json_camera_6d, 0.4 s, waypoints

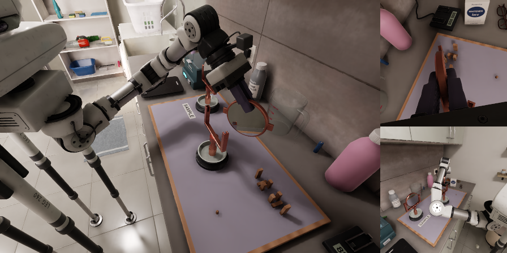R 148 -52 456, 55 82 16, -64 53 -56, 12. Base. Camera 572, -1 -74 -67
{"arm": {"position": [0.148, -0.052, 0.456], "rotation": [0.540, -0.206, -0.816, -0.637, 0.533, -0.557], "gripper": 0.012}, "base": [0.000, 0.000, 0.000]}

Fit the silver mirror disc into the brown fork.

{"arm": {"position": [0.097, -0.097, 0.485], "rotation": [0.291, -0.022, -0.956, -0.916, 0.283, -0.285], "gripper": 0.000}, "base": [0.000, 0.000, 0.000]}
